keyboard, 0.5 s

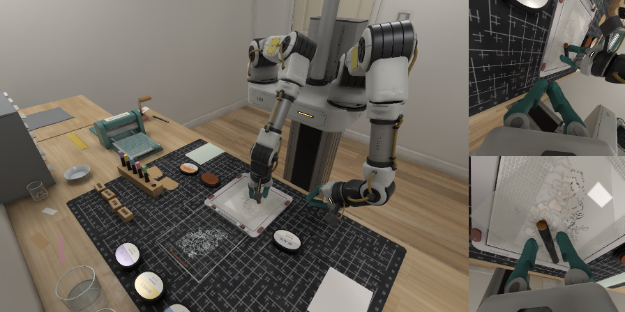R 84 594 637, -1 98 17, -100 0 -8, 30. L 233 526 538, -56 67 49, -50 -74 45, 0. Camera 618, 0 56 83, 100 0 0

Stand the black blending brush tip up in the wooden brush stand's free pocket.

R> f1 x10
